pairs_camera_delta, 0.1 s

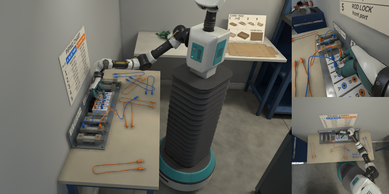R -294 7 1470, 42 89 16, -71 43 -55, 13, tips 15 27 124, 15 67 126, 6 43 74, -10 40 66, -21 39 60. Base. Camera 1864, 2 -79 -61

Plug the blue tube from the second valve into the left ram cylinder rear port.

position x=+11 y=-53 z=-6 rotation rx=+0.8 ry=+0.3 rz=+0.7 grip=+1 thumb thumb_x=+0 thumb_y=+0 thumb_z=+0 index index_x=+0 index_y=+0 index_z=+0 middle middle_x=+0 middle_y=+0 middle_z=-1 ring ring_x=+0 ring_y=+0 ring_z=+0 little little_x=+0 little_y=+0 little_z=+0 | base forward=+0 left=+0 turn_left=+0.0
